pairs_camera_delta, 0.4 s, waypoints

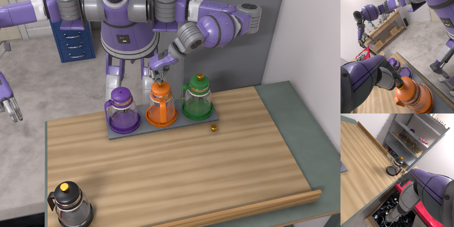R -522 -17 1194, 0 67 74, 55 62 -56, 87, tips 15 -4 125, 24 97 126, 6 98 125, -10 40 66. L -38 -129 1331, 0 67 74, 100 -3 3, 0, tips 14 -48 122, 23 -47 124, 5 -48 124, -10 -40 62. Base. Camera 1125, 0 -67 -74

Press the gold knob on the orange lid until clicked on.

R: position x=+0 y=+1 z=-1 rotation rx=+0.1 ry=+0.0 rz=+0.0 grip=+1 thumb thumb_x=+0 thumb_y=+0 thumb_z=+0 index index_x=+0 index_y=+0 index_z=+0 middle middle_x=+0 middle_y=+0 middle_z=+0 ring ring_x=+0 ring_y=+1 ring_z=+0 | L: position x=+0 y=+3 z=+0 rotation rx=+0.3 ry=+0.5 rz=-0.1 thumb thumb_x=+5 thumb_y=-26 thumb_z=-15 index index_x=-4 index_y=+12 index_z=-6 middle middle_x=-1 middle_y=+12 middle_z=-8 ring ring_x=+0 ring_y=-1 ring_z=-4 | base forward=+0 left=+0 turn_left=+0.0
